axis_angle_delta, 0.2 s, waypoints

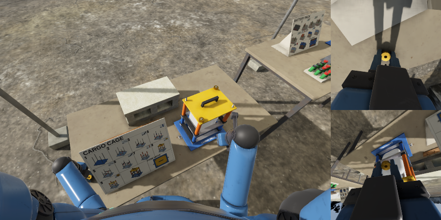R 387 -262 277, 36 -6 -93, -4 100 -8, 26. L 282 425 15, -2 -11 -99, -99 15 0, 26. Base. Head 0 54. Camera 103 0 910, 58 0 -81, 0 -100 0

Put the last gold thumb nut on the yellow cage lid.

right position: 0.0 0.0 0.0; gripper: 0.0
left position: 0.0 0.0 0.0; gripper: 3.7
base: 0.0 0.0 0.0
